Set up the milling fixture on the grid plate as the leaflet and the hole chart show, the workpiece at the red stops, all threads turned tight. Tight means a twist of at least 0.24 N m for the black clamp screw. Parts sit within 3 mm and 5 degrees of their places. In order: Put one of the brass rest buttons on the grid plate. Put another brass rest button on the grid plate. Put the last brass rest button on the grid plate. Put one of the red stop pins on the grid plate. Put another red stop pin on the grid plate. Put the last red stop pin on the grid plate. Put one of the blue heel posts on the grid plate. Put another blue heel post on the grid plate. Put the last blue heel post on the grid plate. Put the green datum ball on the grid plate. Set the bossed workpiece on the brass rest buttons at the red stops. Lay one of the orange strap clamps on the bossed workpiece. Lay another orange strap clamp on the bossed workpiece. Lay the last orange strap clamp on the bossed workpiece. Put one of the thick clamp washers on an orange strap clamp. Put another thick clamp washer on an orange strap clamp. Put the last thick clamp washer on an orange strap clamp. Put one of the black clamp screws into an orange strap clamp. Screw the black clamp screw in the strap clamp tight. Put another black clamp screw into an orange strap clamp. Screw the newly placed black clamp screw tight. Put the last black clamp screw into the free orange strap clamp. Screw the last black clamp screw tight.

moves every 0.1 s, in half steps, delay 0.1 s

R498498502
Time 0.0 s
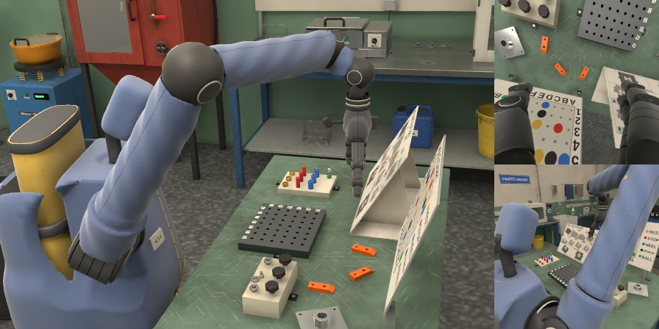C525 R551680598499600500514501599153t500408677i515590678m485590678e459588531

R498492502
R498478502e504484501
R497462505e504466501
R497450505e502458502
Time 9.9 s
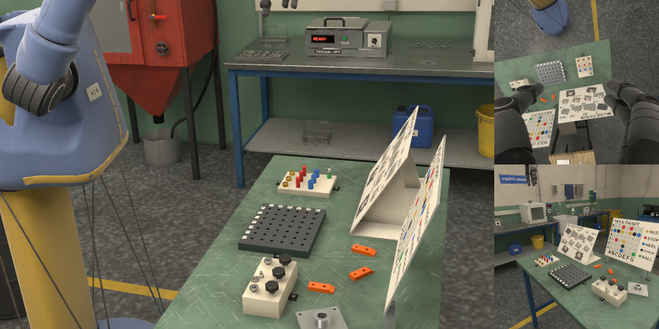C525 R511591706498600499558502582109t500430677i515561678m485561678e421503632

R514520599500538498500t500508500i500488500m500488500e550540571
R512542587502534500500t500509500i500488496m500488496
R509570555502524500500t500509500i500488491m500488491
R504590522502514500500t500510500i500487483m500487483
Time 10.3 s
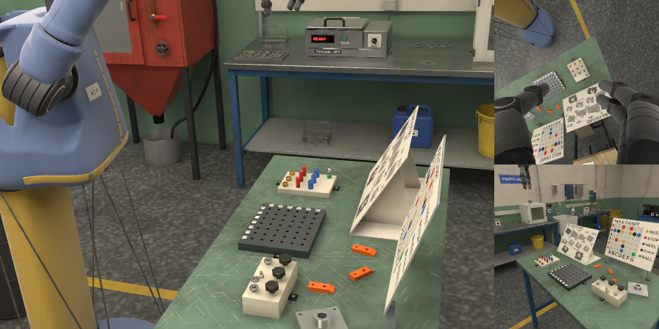C525 R514597726498600499578502563083t500440677i515546676m485546676e430510648

R498600502502506500500t500510500i500488486m500488486
R495602497t500511493i500489492m500489492e554548461
R496602501t500512488i500490498m500490498e550548470
R497600505500500498500t500512484i500489500m500489500e550552474
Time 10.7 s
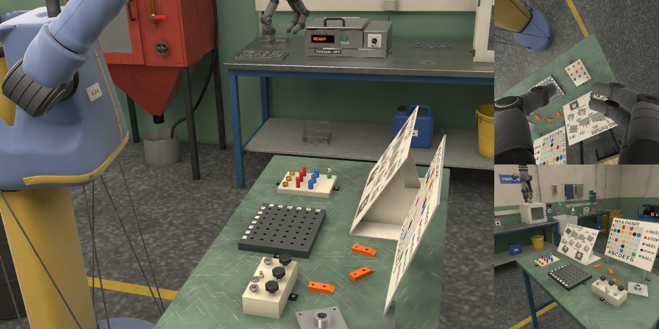C525 R515620727498600499580502559053t500455673i515530660m485530660e442521641

R499604504t500512488i500495500m500495500e551556478
R498602502t500509494i500496500m500496500e546556482
R498602500t500507499e544556487
R498602500t500505500e543556489
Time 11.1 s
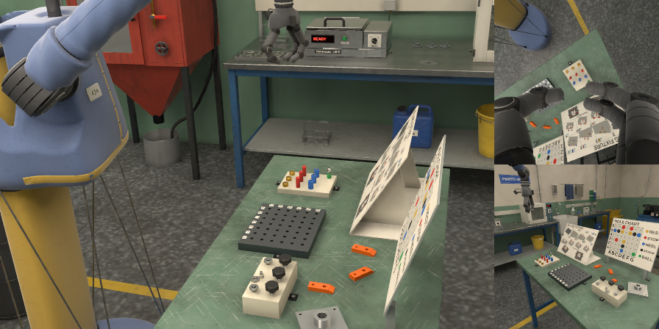C525 R514643727499600499580502559031t500469659i515522660m485522660e452532637

R498602500t500505500e543558491
R496602503t500503499e542562495
R498602502t500504499i500497499m500497499e540562498
R498602502t500501500i500499500m500499500e536562500
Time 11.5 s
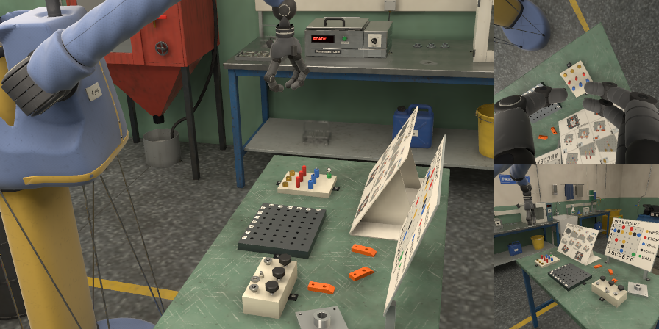C525 R514669727499600499580502559024t500475658i515521660m485521660e463547635

R498602502t500503499i500498499m500498499e537566502
R496604503t500502500i500501500m500501500e535568504
R498600502e533566505
R498602500e532568507
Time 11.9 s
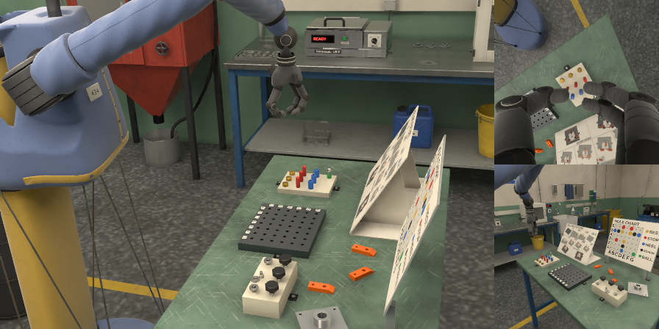C525 R514689727498600499580502559021t500477658i515520660m485520660e468557636

R498602500e530570507
R498602500e528572508
R498592502e524566510
R498584500e520560511
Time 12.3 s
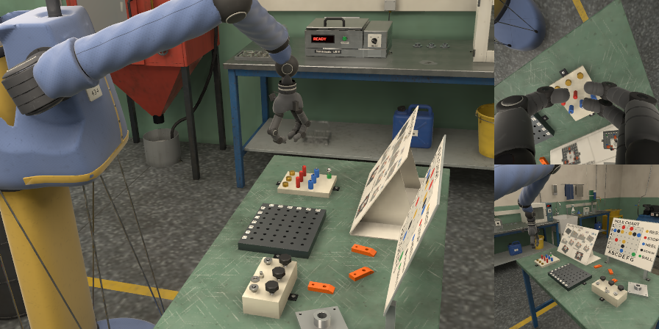C525 R514712727498600499580502559021t500477658i515521660m485521660e475571638

R498562502e515550508
R498540500e509532507
R498518500
hold
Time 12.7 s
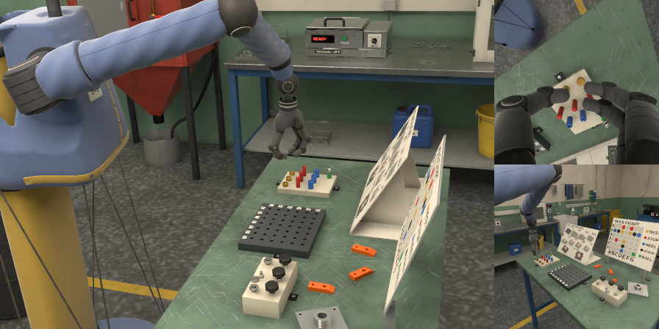C525 R514724727499600499580502560021t500477658i515521660m485521660e478581640

hold
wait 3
R496496503
R497496505
R497496505
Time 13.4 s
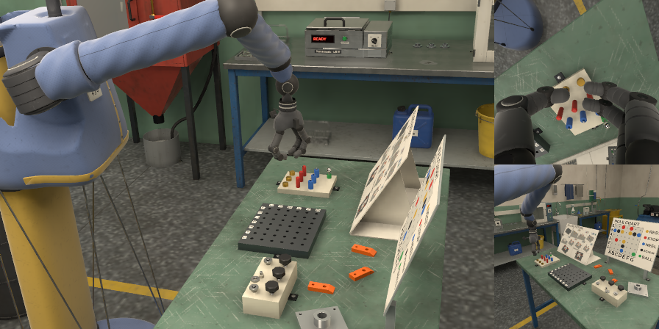C525 R514724727499600500580501560021t500477658i515521660m485521660e478581640

hold
hold
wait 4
R502510502
R505524503500502500500
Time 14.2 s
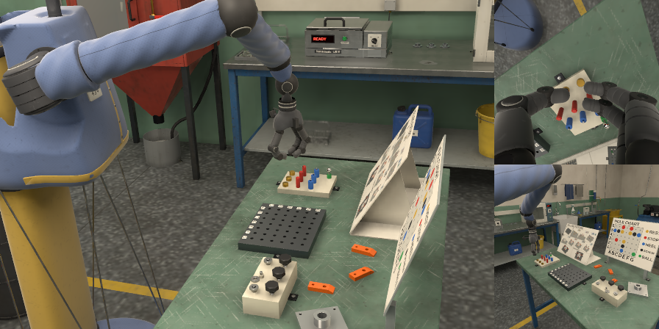C525 R514724727499600500580501560021t500477658i515521660m485521660e478581640

R507540505502502500500
R507548505
R500546502
R498538500
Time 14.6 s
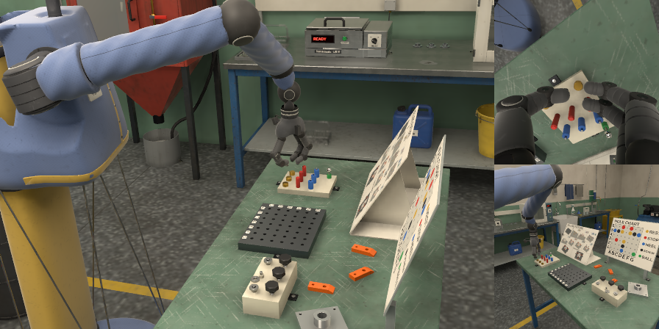C525 R516732728499600501581501559021t500477658i515521660m485521660e479588641

R498526500e509544494
R496516501e508542489
R498508500e505526493
hold
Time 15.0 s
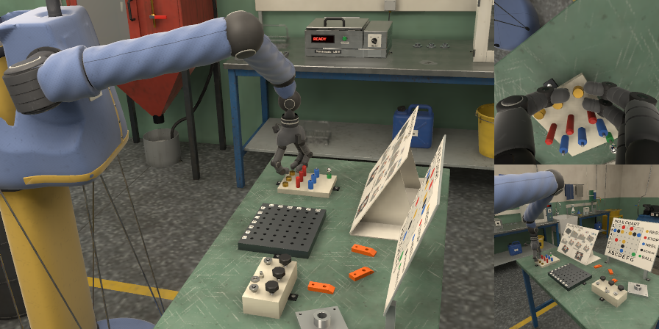C525 R516739728499600501581501559021t500477658i515521660m485521660e481596640

hold
hold
R498498502
R498502502
R498504500
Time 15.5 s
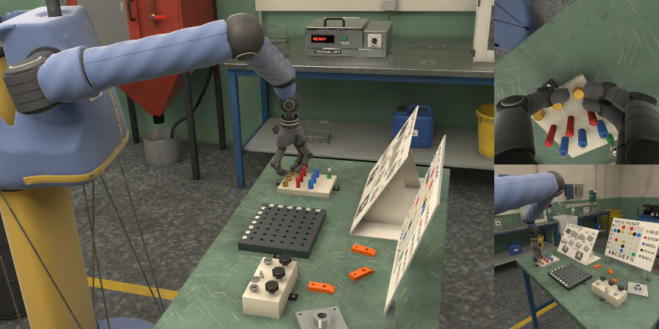C525 R516740728499600501581500559021t500477658i515521660m485521660e481596640

R498504500
R498504502
R498506502
R498506500
